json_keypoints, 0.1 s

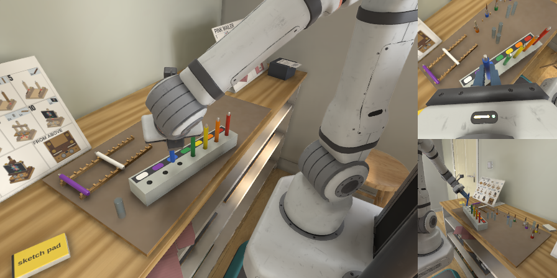R 409 138 166, 47 -49 -73, -70 -72 3, 11. Base. Camera 111 499 502, 38 -71 -59, -86 -50 5
{"arm": {"points": [351.7, 197.2, 253.5, 419.6, 149.5, 165.3, 397.8, 127.3, 166.2]}, "base": [0.0, 0.0, 0.000]}

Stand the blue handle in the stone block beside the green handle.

{"arm": {"points": [344.1, 201.8, 235.7, 414.4, 148.6, 153.1, 394.0, 129.1, 153.0]}, "base": [0.1, 0.0, 0.000]}
